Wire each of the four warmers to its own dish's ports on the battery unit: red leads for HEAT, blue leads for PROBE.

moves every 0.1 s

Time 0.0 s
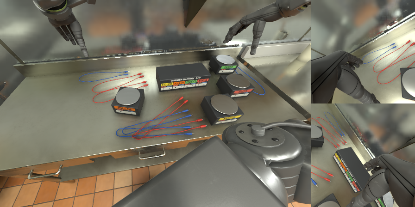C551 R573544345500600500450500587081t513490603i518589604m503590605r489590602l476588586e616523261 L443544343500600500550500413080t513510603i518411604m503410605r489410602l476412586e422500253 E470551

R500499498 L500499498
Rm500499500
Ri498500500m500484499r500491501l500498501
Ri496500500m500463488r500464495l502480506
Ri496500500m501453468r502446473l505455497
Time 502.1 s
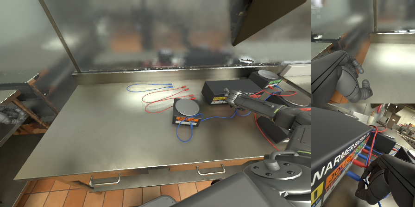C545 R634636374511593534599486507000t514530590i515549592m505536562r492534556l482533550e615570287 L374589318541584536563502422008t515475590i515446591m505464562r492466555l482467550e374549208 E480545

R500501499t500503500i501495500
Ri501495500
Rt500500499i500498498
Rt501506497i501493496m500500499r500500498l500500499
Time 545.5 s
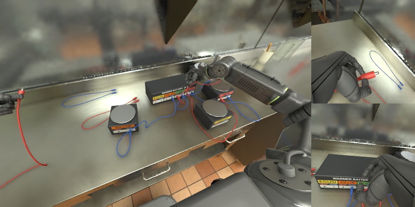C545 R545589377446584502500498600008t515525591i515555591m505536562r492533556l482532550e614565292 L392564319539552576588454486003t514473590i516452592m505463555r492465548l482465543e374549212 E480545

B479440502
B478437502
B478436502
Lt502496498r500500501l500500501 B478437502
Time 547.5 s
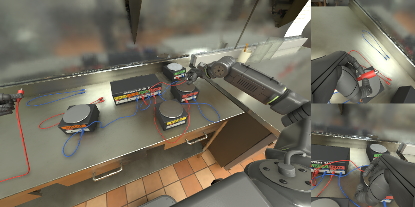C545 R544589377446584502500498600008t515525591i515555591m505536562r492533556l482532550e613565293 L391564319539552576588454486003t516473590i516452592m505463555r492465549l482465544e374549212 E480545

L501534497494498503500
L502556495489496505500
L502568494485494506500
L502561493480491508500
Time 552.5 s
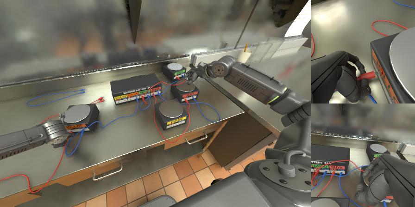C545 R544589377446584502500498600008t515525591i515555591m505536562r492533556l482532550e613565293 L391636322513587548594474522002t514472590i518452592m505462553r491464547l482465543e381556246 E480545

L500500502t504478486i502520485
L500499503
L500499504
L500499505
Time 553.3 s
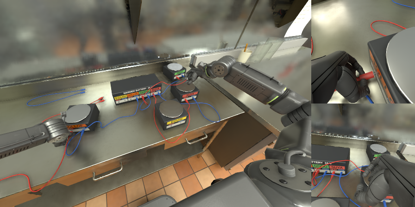C545 R544588378446584502500498600008t515525591i515555591m505536562r492533556l482532550e613565293 L391636324513587548594474522001t512471590i516452591m505462553r491464547l482465543e381556248 E480545

L500499501
L500500499t505482490i504516489m500500502r500500501l500500501
Lt503492496i501506496m500500505r501502505l501501502
L500500499t502501500i499497500m500502506r500501505l501502506
L501500495t502502500i499495500m500501507r500502507l500501504
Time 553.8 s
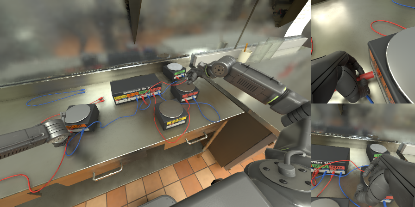C545 R544589377446584502500498600008t515525591i515555591m505536562r492533556l482532550e613565293 L391636323513587548594474521001t513471590i515452591m505463556r492465550l482465544e381556247 E480545

L501499491500501500500r500501504l500501502
L503499489502505500500t502502500i500497500m500499503l500500501e495505487
L503499489503509501500t501501500i500499500r500500501l500500501e493507482
L503499491503509501500i500501500m500500501e494507484
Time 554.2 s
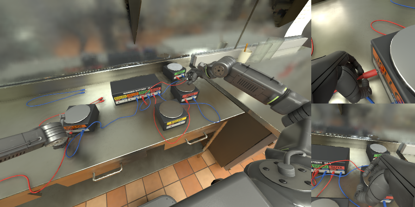C545 R544589377446584502500498600008t515525591i515555591m505536562r492533556l482532550e613565292 L392636320514586548595474517006t515474590i515447592m505463562r492466555l482466548e379558243 E480545

Ll500500501
Lt500499500
hold
Ll501500501
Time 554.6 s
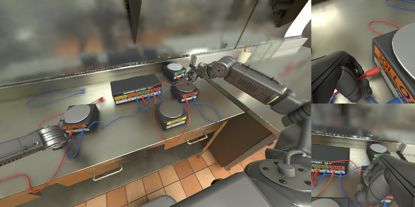C545 R544589377446584502500498600008t515525591i515555591m505536562r492533556l482532550e613565293 L392636320516586549596475512005t515474590i515448592m505464562r491466555l482466549e379558241 E480545

hold
Lt499499500i500503500l501501501
L499501498t499496500i500505500
L498502498i501505500
Li501505500
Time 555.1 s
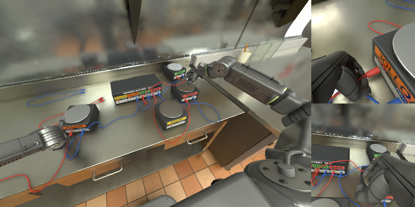C545 R544589377446584502500498600008t515525591i515555591m505536562r492533556l482532550e613565292 L392636319516586549596475512000t514470590i515451592m505464562r491466555l482467550e378558241 E480545

Lt500497500i500505500
Lt500502500i500505499
Lt501498499i501504498
L500500499t501492496i501508495m500500498r500500498l500500498
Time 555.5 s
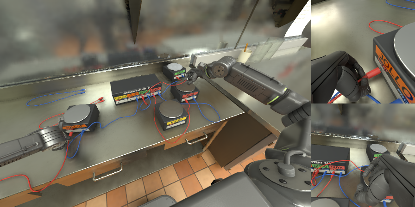C545 R544589377446584502500498600008t515525591i515555591m505536562r492533556l482532550e613565292 L392637319516586549596475512000t514471591i516455592m505464562r491466555l482467550e378559241 E480545

Lt501488494i502510493m500500497
L500498502i502509494r500500497
L501496506m500500497l501500498
L500496508r500500498
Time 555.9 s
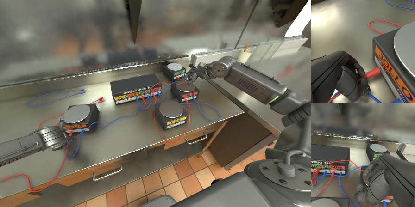C545 R544589377446584502500498600008t515525591i515555591m505536562r492533556l482532550e613565292 L392637319516586549596475512000t514469590i516455591m505464560r492466553l482467548e379559241 E480545

L500497510t502490495m500500497r500500498l501499498
L500498510i502510494r500500498l500500498
hold
L501498503m500500497r500500498l500500498
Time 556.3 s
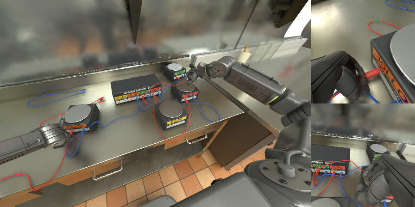C545 R544589378446584502500497600008t515525591i515555591m505536562r492533556l482532550e613565294 L392636322516586549596475512000t513468590i516455591m505464556r492466551l482467546e379559244 E480545

L501498496
L502498496
L502498496m500499499r500499498l500499499
hold
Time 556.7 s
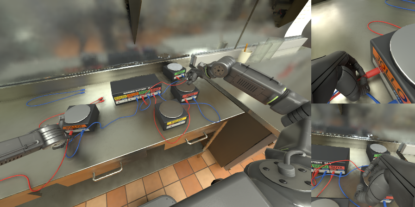C545 R544589377446584502500498600008t515525591i515555591m505536562r492533556l482532550e613565292 L392636320516586549596475512000t514468590i516455592m505463554r492466549l482467544e379559241 E480545

hold
hold
hold
Lt501492496i502509495r500499500l500499500
L500499499t501498498i501501497m500500503r500500503l500500501
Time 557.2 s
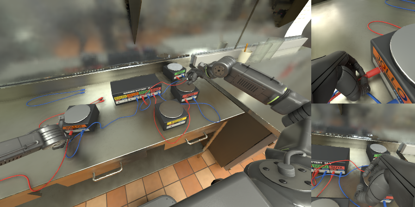C545 R544589377446584502500498600008t515525591i515555591m505536562r492533556l482532550e613565292 L392636320516586549596475512000t515468590i516455592m505463553r492465548l482465543e379559241 E480545

Lt500506501i499493499m500501504r499499505l500501505
Lt500508502i499490500m500501505r500501506l500501504
Lt499509502i498490501
Lt499505500i499495501m500500505r500501503l501501502
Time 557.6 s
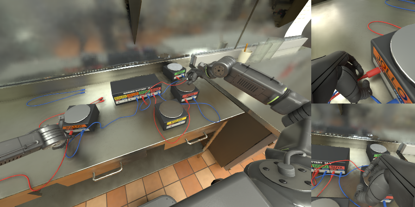C545 R544589377446584502500498600008t515525591i515555591m505536562r492533556l482532550e613565292 L392636320516586549596475512008t515475591i515446591m505464558r492466554l482466547e378559241 E480545

Lt500501499l501501502
L500500499l500500501
Ll500500501
Ll500500501
L500497498
L499493496
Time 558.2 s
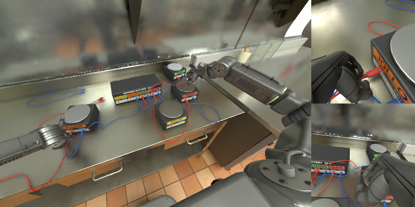C545 R544589377446584502500498600008t515525591i515555591m505536562r492533556l482532550e613565292 L392636320516586549596475512010t515476590i514444592m505464562r491466555l482467550e379559241 E480545

L498488493
L499483489
L500479486
L501476485
